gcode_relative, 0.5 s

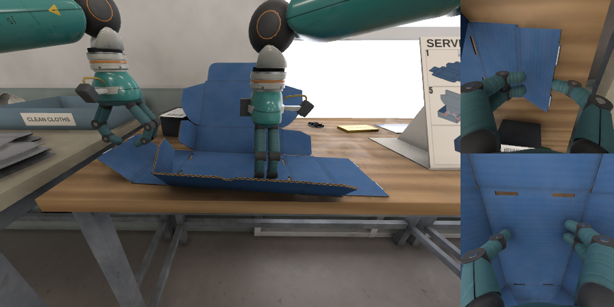R 514 -70 19, -1 0 -100, -100 4 1, 86, tips 0 -52 145, 12 52 146, -12 51 146. L 554 212 47, -1 -2 -100, 12 99 -2, 36, tips 0 30 131, 12 -24 131, -12 -23 130. Base. Head -1 26. Camera 191 -1 199, 90 -2 -43, -2 -100 0

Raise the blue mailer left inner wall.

T1 G91 G1 X-0.3 Y-0.4 Z-0.6 A0.0 B0.0 C0.0 S70.3
T2 G91 G1 X-1.9 Y-13.8 Z16.2 A1.1 B-0.3 C0.3 S23.7
T2 M100 (thumb) 0.0 -2.2 -1.3
